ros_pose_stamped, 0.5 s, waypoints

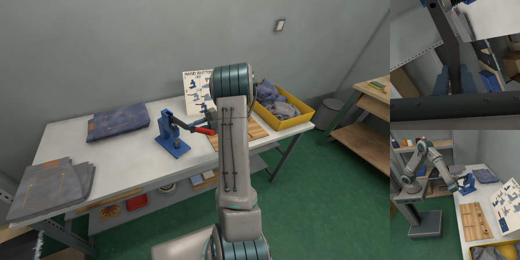R 525 -30 243, 10 97 -23, -37 -18 -91, 18. Base. Head -18 43. Camera 3 125 746, 69 -22 -69, -31 -95 0
pose: {position: {x: 0.5247, y: -0.0302, z: 0.2430}, orientation: {x: -0.765, y: 0.178, z: 0.080, w: 0.614}}
gripper: {position: 0.0181}
base: {forward: 0.0000, left: 0.0000, turn_left: 0.000}
head: {pan: -0.313, tilt: 0.757}

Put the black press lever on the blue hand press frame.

pose: {position: {x: 0.5357, y: -0.0246, z: 0.2420}, orientation: {x: -0.764, y: 0.183, z: 0.077, w: 0.613}}
gripper: {position: 0.0000}
base: {forward: 0.0001, left: 0.0000, turn_left: -0.001}
